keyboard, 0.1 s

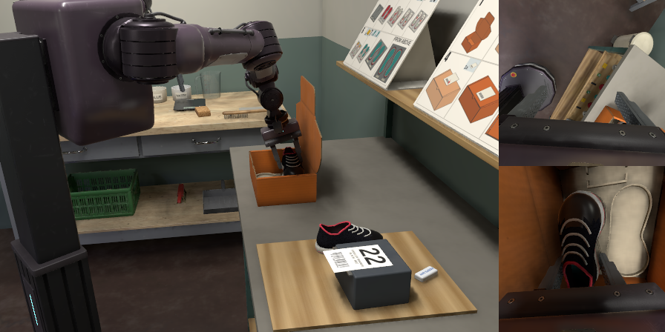R 98 527 1363, 26 97 2, -96 26 -8, 54. L -283 334 1499, 15 98 12, 85 -19 49, 110. Base. Camera 1449, -2 37 93, 100 5 0

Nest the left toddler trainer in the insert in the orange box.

R> a1 f6 x10
